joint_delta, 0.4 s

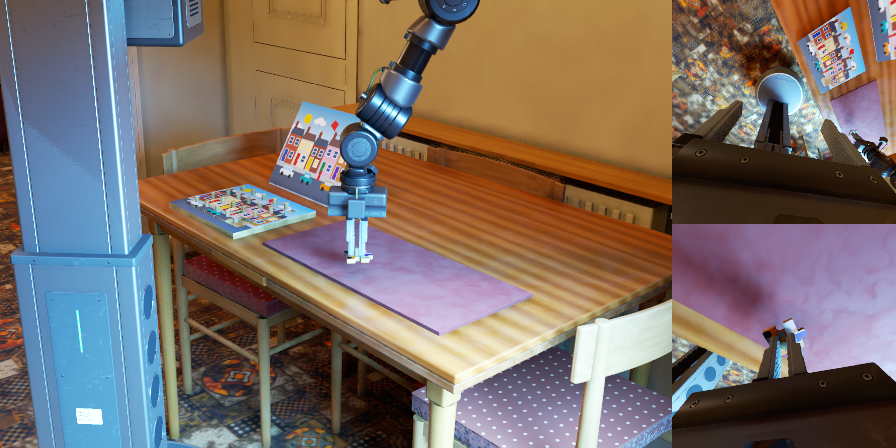R joints 23 78 -118 115 5 -36 -85, 67 -470 836, 0 0 -100, -4 -100 0, 10. L joints 122 2 -94 132 -66 22 -137, 315 27 1257, 0 0 -100, 0 -100 0, 110. Torso joints 930. Base. Camera -1392 -494 1420, 94 4 -34, 5 -100 1

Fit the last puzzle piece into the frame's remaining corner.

R556419534587362348544490 L500501500500500500499500 B500500500
